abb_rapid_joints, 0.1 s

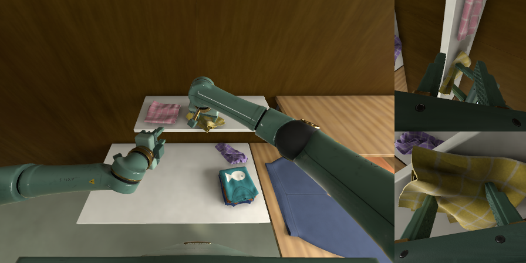R joints 66 2 -71 59 67 -99 101, 595 -37 1178, 41 -12 -90, 29 96 1, 64. L joints 52 47 -91 126 5 -80 26, 458 132 1216, 91 -21 -37, 37 -2 93, 38. Torso joints 608. Base. Head 0 48. Camera 92 1 1645, 67 0 -74, 0 -100 0
T_ROB_R: MoveAbsJ [66.3,2.0,-70.8,58.5,66.7,-98.7,100.7], vmax, fine, tool0;
T_ROB_R: g_MoveTo 64.1;
T_ROB_L: MoveAbsJ [52.3,47.2,-90.7,126.3,5.1,-80.3,25.8], vmax, fine, tool0;
T_ROB_L: g_MoveTo 38.5;
Set_torso [608.5];
Set_base [0.0,0.0,0.0];
Set_head [0.1,47.9];

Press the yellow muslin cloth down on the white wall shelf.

T_ROB_R: MoveAbsJ [66.1,-0.4,-70.5,55.4,66.8,-103.4,109.7], vmax, fine, tool0;
T_ROB_R: g_MoveTo 63.6;
T_ROB_L: MoveAbsJ [52.4,47.2,-90.7,126.2,5.2,-80.2,25.7], vmax, fine, tool0;
